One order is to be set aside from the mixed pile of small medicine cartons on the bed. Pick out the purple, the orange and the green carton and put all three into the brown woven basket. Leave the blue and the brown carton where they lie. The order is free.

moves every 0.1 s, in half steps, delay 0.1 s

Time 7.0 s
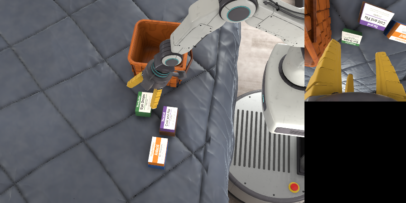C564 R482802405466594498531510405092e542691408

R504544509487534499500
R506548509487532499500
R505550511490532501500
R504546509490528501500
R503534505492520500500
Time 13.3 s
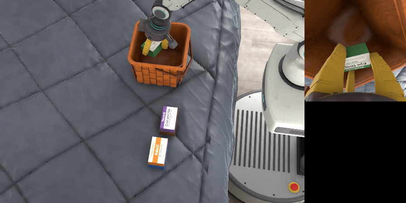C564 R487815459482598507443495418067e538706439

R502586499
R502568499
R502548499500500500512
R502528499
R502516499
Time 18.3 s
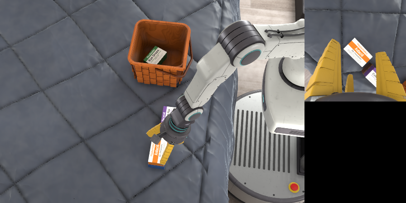C564 R496814359468594485423484562092e544698381

hold
R494518500
R487536497
R484546496
R484546496500500500460
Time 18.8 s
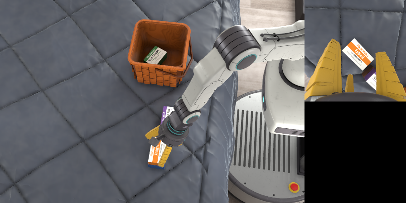C564 R494819358468594486423484562092e542702380

R486542495500500500460
R489534497500500500460
R494520500
R499506502498500501460
R501498502498500501464
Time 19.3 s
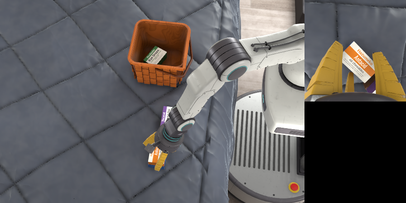C564 R491828357469594486423484562078e538712378

hold
R501500502500500500500
hold
hold
hold
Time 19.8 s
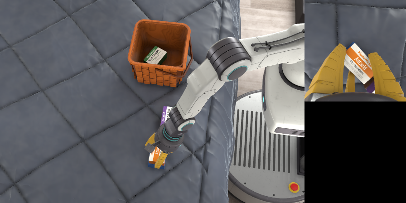C564 R491828357469594486423484562066e538711378

R501476512500502500500
R500450525500504500500
R499424535500508500500
R498410548500510500500
R499406558500512500500
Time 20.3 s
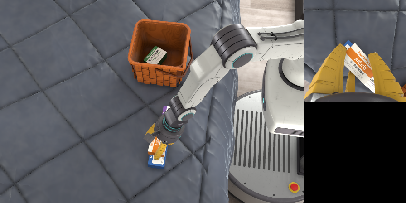C564 R491815362468594487426484565065e541703382

R499410566500514500500
R497420577499516498500
R498428587501518498500
R498440596499520498500
R498452604500522500500
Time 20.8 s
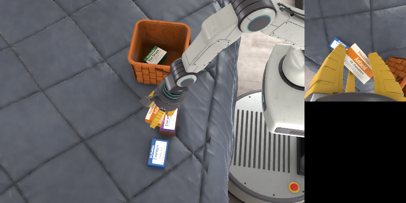C564 R491793382467594492437484576065e550684395

R497466608500524500500
R496478613499526498500
R495488617500526500500
R498498618500526500500
R500506618500526500500
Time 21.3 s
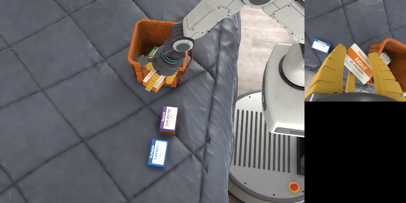C564 R490786414466594501458484590065e553678413

R498510618500526500500
R498510618500526500500
R499510616500524500500
R501510614500524500500
R501510607500522500500
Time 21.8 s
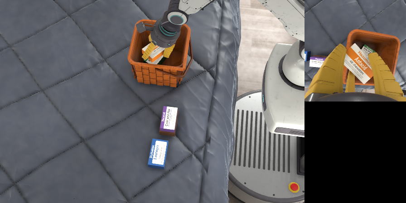C564 R489789441467594508479484596065e552681424

R500508587500516500500
R502506562500512500500
R503502534
hold
hold
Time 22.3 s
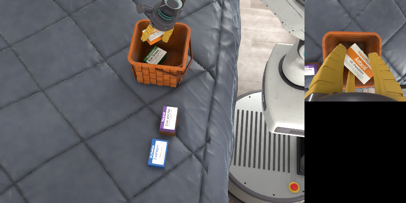C564 R489790458469594512490484598065e551685434

hold
R500520500
R500544500499498498500
R500564500
R499576502500498500500
